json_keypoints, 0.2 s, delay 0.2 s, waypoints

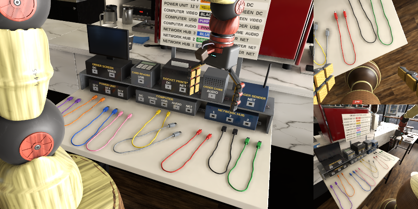R 533 -67 291, 0 0 -100, 0 -100 0, 132. Base. Camera -83 -434 682, 62 60 -51, 71 -70 3
{"arm": {"points": [532.9, -67.0, 411.1, 532.6, 8.9, 291.0, 532.6, -143.0, 291.1]}, "base": [0.0, 0.0, 0.000]}

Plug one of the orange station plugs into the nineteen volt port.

{"arm": {"points": [533.6, -66.9, 368.5, 533.5, 9.0, 248.5, 533.5, -143.0, 248.6]}, "base": [-0.2, -0.1, 0.000]}
